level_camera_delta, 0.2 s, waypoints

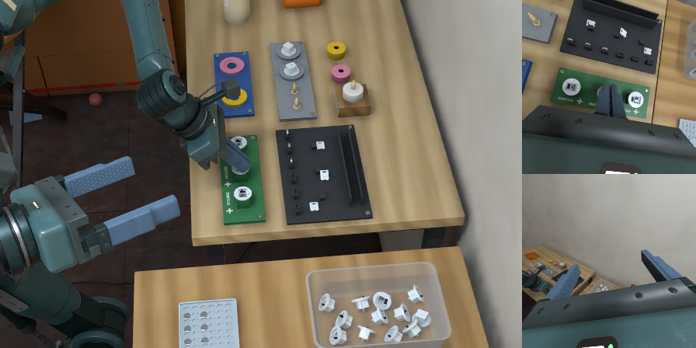R -139 666 578, 86 7 51, 50 -37 -78, 110. L -63 1096 1005, 57 82 5, 8 0 -100, 2. Base. Camera 1946, -2 75 67, 100 3 0

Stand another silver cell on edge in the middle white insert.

R500500500 L500500500500500500498 B500500500
